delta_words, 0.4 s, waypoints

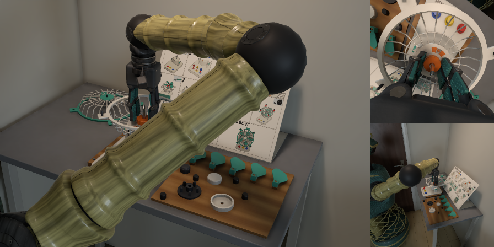R -92 586 1105, 0 100 0, -96 0 27, 39. Camera 1543, 2 49 87, 100 -4 0

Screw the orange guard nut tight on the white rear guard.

R right 1 cw 51 close 10
